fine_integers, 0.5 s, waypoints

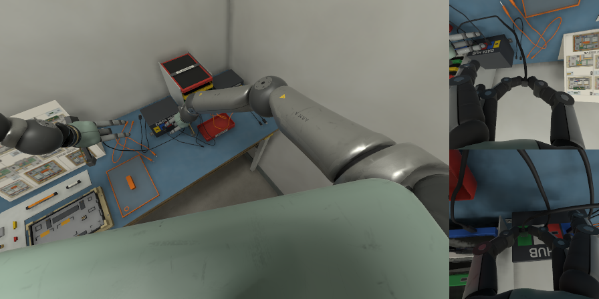R 698 113 65, 50 29 -81, -47 88 3, 8, tips 0 -15 142, 23 77 145, 0 11 144, -23 78 145. L 521 359 274, 60 3 -80, -10 99 -3, 5, tips 0 14 143, 23 -78 145, 0 -9 143, -23 -78 145. Base. Camera 118 -10 755, 47 -9 -88, -19 -98 0
69793,11284,6541,-5957,24638,2315,841,0,-1496,14235,2303,7747,14510,0,1115,14390,-2303,7810,14471,52133,35924,27433,-1327,24941,27,501,0,1372,14271,2303,-7825,14464,0,-899,14339,-2303,-7786,14526,0,0,0

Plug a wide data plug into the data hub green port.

70910,11753,6811,-5913,24600,2317,0,0,1975,12056,2303,7806,14526,0,-3552,10429,-2303,7801,14479,52125,35938,27428,-1327,24946,23,0,0,-1883,12319,2303,-7792,14478,0,3749,10049,-2303,-7755,14540,11,11,3
